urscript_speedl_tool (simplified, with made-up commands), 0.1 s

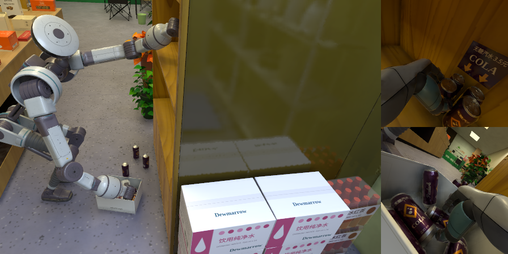R -390 1592 1391, -5 96 26, -26 -27 93, 65, tips 22 14 153, 30 99 155, 6 99 154. L 151 504 1615, 72 60 -34, -41 -3 -91, 50, tips 22 -22 153, 30 -93 155, 5 -93 154. Base. Camera 1657, 4 56 83, 100 -7 0

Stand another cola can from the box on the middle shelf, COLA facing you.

right: speedl(in_tool([0.000, 0.004, 0.027, 0.00, 0.00, 0.00]), a=5)
right: rq_move(118)
right: set_thumb([0.000, 0.000, 0.000])
right: set_index([0.000, 0.000, 0.000])
right: set_middle([0.000, 0.000, 0.000])
left: speedl(in_tool([0.000, 0.000, 0.000, 0.00, 0.00, 0.00]), a=5)
left: rq_move(180)
left: set_thumb([0.000, 0.000, 0.000])
left: set_index([0.000, 0.000, 0.000])
left: set_middle([0.000, 0.000, 0.000])
set_base([0.000, 0.000, 0.00])
